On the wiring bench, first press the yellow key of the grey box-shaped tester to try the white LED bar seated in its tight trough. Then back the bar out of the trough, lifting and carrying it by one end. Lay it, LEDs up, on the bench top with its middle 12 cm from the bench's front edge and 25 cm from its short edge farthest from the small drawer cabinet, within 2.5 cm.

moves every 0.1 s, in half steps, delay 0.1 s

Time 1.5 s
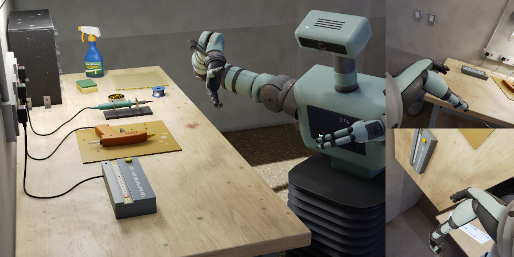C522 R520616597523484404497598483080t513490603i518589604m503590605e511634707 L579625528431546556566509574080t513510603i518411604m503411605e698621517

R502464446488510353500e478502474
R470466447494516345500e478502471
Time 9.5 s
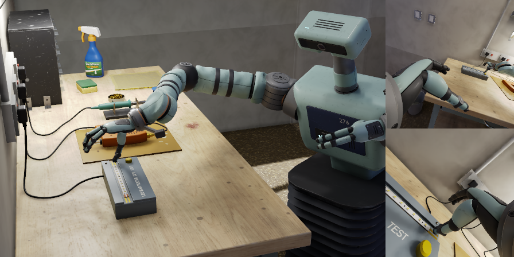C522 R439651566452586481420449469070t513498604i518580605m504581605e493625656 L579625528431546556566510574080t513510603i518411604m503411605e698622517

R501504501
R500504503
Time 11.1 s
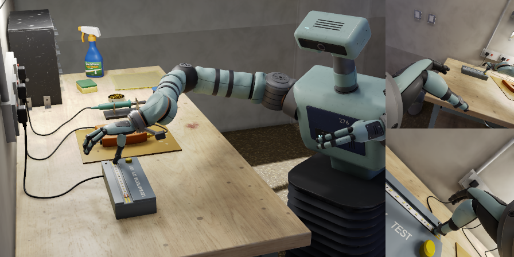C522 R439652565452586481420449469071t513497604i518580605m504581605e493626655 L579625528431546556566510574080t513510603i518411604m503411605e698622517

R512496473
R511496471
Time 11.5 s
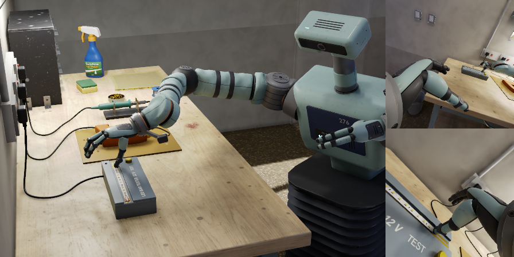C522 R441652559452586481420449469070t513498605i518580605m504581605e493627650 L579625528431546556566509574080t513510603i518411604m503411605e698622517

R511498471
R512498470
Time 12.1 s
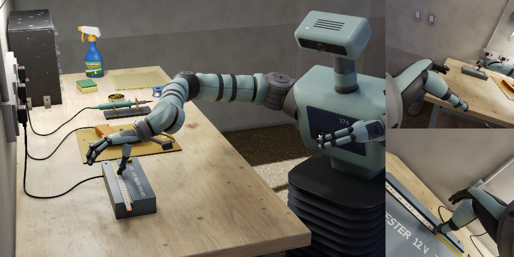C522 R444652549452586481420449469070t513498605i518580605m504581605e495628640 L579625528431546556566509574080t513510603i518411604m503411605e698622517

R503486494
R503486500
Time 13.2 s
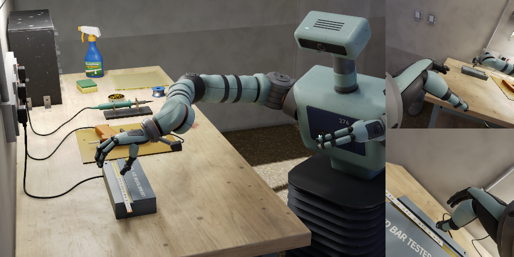C522 R452647536452586482419449471045t513510605i518568605m504569606e500626626 L579625528431546556566509574080t513510603i518411604m503411605e698622517

R565500426499508501500t500503500i500496500m500496500e557504411
R552506428499506501500t500499500i500499500m500499500e564504412
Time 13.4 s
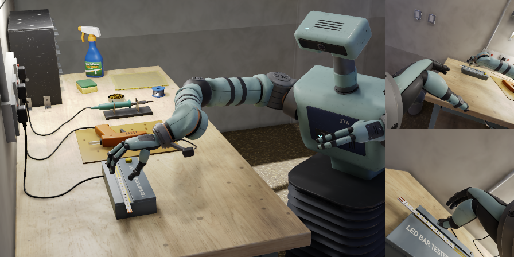C522 R460646527451585484419448473036t513515605i518564605m504563606e504627617 L579625528431546556566509574080t513510603i518411604m503411605e698622517

R535506443t500508499i500495499m500496499
R520504461t500502500i500499500m500499500
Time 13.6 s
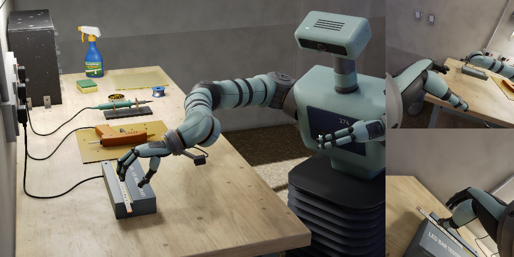C522 R465647519450585485418448475034t513515605i518562605m504562606e511627607 L580625528431546556566510574080t513510603i518411604m503411605e698622517

R508500483t500506499i500495499m500498499
Rt500499500i500501500m500501500
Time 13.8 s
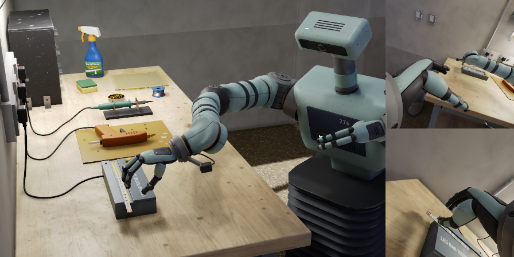C522 R468648514450585485418448475029t513518604i518560605m504560605e516627602 L580625528431545556566509574080t513510603i518411604m503411605e698622517

R500498506499500501500
hold
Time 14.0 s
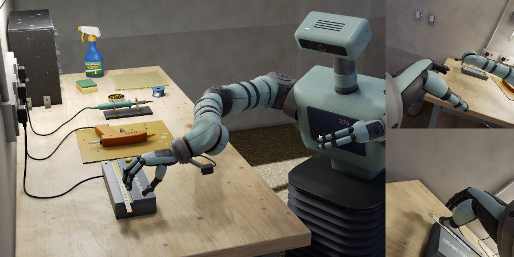C522 R468648513450585485419447475027t513519604i518558605m504560605e517628601 L580625528431546556566510574080t513510603i518411604m503411605e698622517

hold
hold
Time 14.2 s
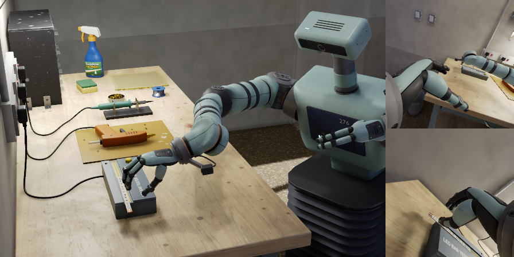C522 R468648513449585485419447476030t513518604i518560605m504561605e517628601 L580625528431546556566510574080t513510603i518411604m503411605e698622517

hold
R499496507
hold
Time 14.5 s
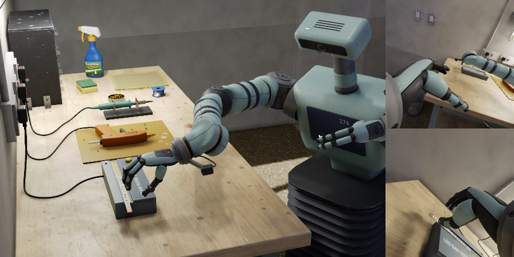C522 R468648513449585485419447476030t513518604i518561605m504561605e517628601 L580625528431546556566509574080t513510603i518411604m503411605e698622517

hold
hold
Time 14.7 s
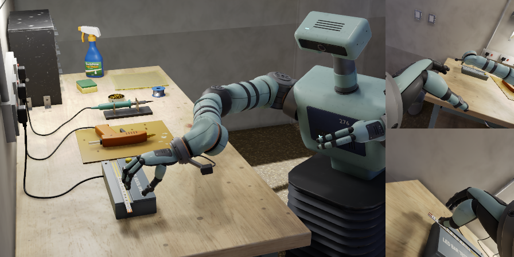C522 R468648513449585485419447476030t513518604i518561605m504561605e516628601 L580625528431546556566510574080t513510603i518411604m503411605e698622517

R502508507497500509500
R502518507495500517500
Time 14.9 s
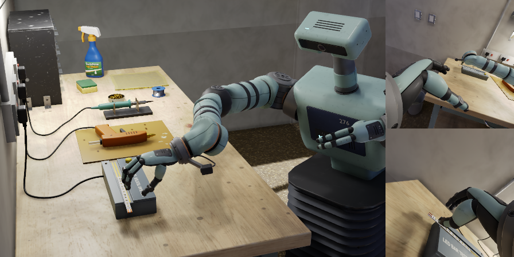C522 R468648513448584485419446476030t513518604i518561605m504561605e516628601 L580625528431546556567510574080t513510603i518411604m503411605e698622517

R497524506493502524500
R496528504492502528500
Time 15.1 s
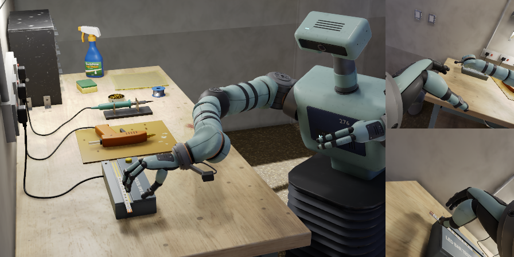C522 R467651514442579483424439477030t513518604i518561605m504561605e515630602 L580625528431546556566509574080t513510603i518411604m503411605e698622517

R494530503491502530500
R490528502492500526500
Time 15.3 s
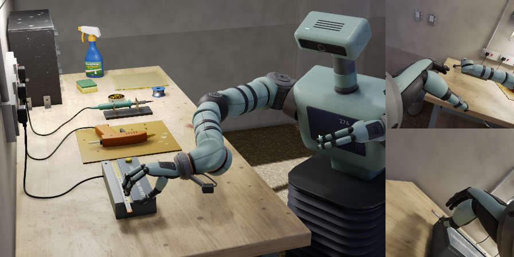C522 R466654514433572481431430480030t513518604i518561605m504561605e514633603 L580625528431546556567509574080t513510603i518411604m503411605e698622517

R487520502495500514500
R487512502497500506500
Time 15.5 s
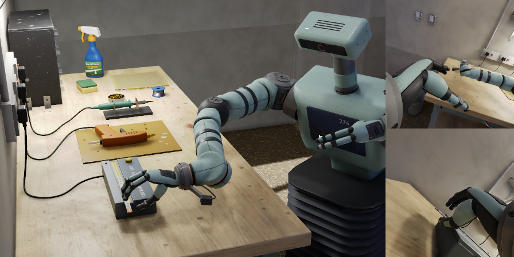C522 R465658513427565479437424482030t513518604i518561605m504561605e515636602 L580625528431546556566509574080t513510603i518411604m503411605e698622517

R493504502
hold
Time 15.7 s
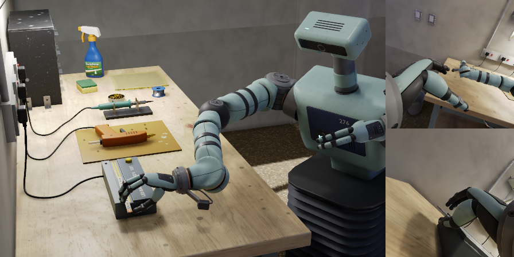C522 R463659513426564479438423482030t513518604i518561605m504561605e515638602 L580625528431546556566509574080t513510603i518411604m503411605e698622517

hold
R500496506
Rt500502500i500498500m500498500
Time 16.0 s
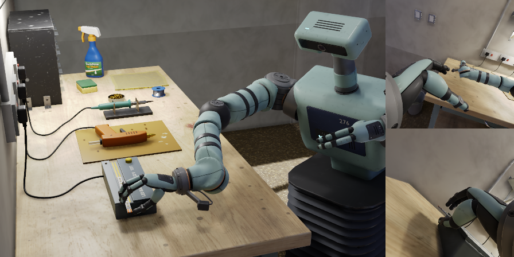C522 R463659513426564479438423482030t513518604i518561605m504561605e516638601 L580625528431546556566510574080t513510603i518411604m503411605e698622517

R499498504t500505500i500496500m500496500
R497498503m500496500
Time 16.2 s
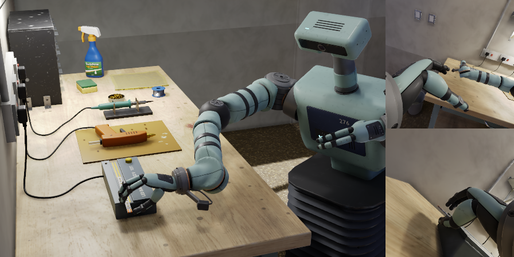C522 R463659513426564479438423482029t513519604i518560605m504560605e515638601 L580625528431546556566509574080t513510603i518411604m503411605e698622517

Rt500504500i500496500m500495500
Rt500504500i500496500m500495500
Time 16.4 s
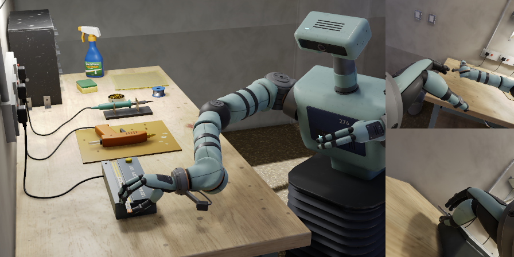C522 R463659513426564479438423482023t513522604i518557605m504557605e516638601 L580625528431546556566509574080t513510603i518411604m503411605e698622517

Ri500496500m500495500
Rt500503500i500496500m500495500
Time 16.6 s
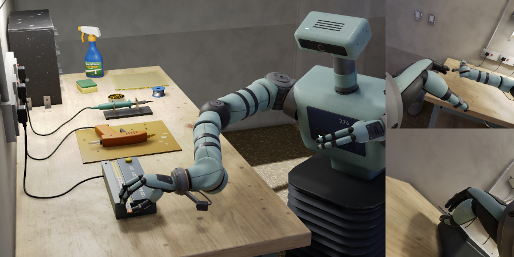C522 R463659513426564479438423482018t513524604i518555605m504554605e516638601 L580625528431546556566509574080t513510603i518411604m503411605e698622517

Rt500503500i500496500m500495500
Rt500504500i500496500m500495500
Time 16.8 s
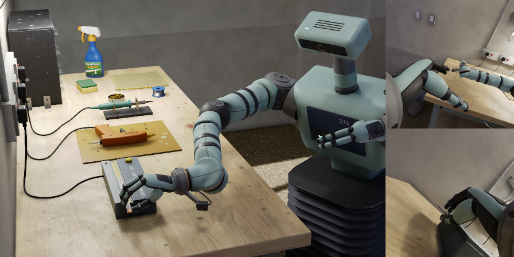C522 R463659513426564479438423482014t513525604i518552605m504551605e516638601 L580625528431546556566509574080t513510603i518411604m503411605e698622517

Rt499504500i500496500m500495500
Rt499504500i500496500m500495500
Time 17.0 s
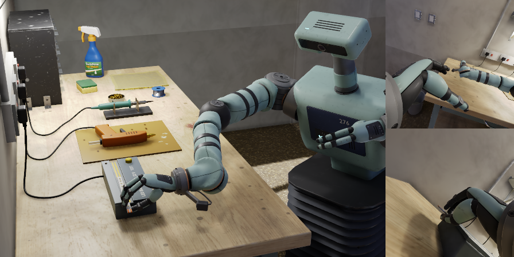C522 R463659513426564479438423482009t513528604i518550605m504548605e516638601 L580625528431546556566509574080t513510603i518411604m503411605e698622517

Rt500504500i500496500m500495500
Rt500501500i500496500m500500499
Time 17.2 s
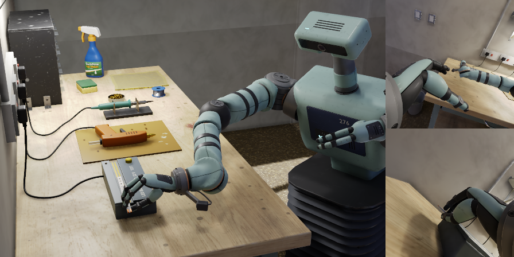C522 R463659513426564479438423482005t513529605i518548605m504546606e516638601 L580625528431546556566510574080t513510603i518411604m503411605e698622517

Rt500499500i500495500m500500499
Rt500502499i500498500m500498499
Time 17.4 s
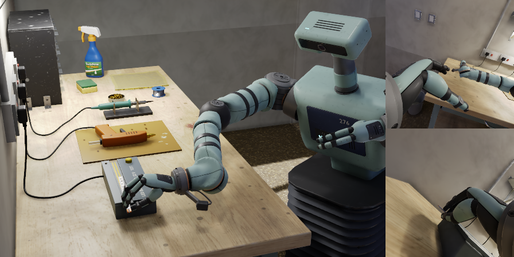C522 R463659513426564479438423482004t513530605i518546605m504547606e516638601 L580625528431546556566510574080t513510603i518411604m503411605e698622517

Rt501512496i500495497m500494498
Rt502521492i499490495m500491497
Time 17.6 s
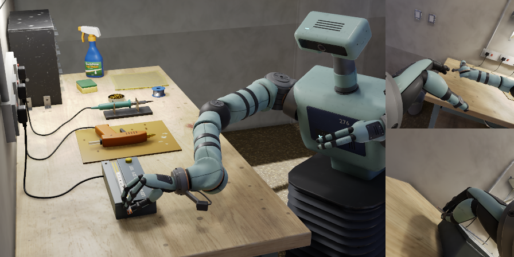C522 R463659513426564479438423482003t513530604i518544605m504546606e516638601 L580625528431546556566509574080t513510603i518411604m503411605e698622517

Ri499491495
Ri499490495m501490495
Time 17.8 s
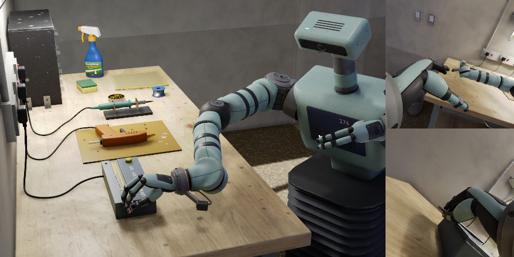C522 R463659513426564479438423482000t512534603i518544605m503546606e516638601 L580625528431546556566510574080t513510603i518411604m503411605e698622517

R502496504t503519491i499487493m501488493
R502484504t503521490i499485493m501487493
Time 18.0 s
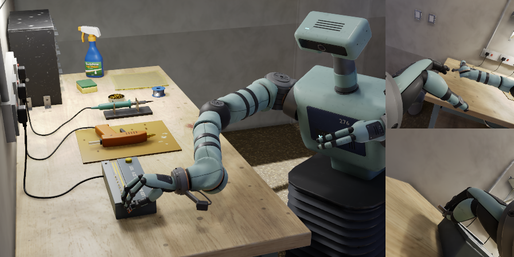C522 R463659513426564479438423482000t512535603i518544604m503546606e516638601 L580625528431546556566509574080t513510603i518411604m503411605e698622517

R503472506
R506458506e504478498
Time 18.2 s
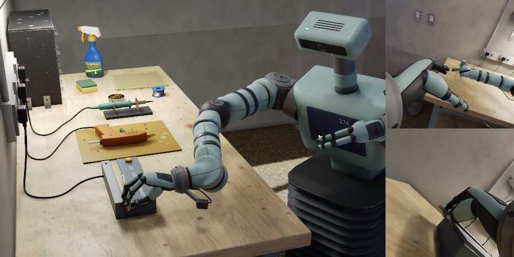C522 R463657513426564479438423482000t512534603i516544604m501544605e516638601 L579625528431546556567509574080t513510603i518411604m503411605e698622517

R507452507i501485492m503490494e504474498
R510458507
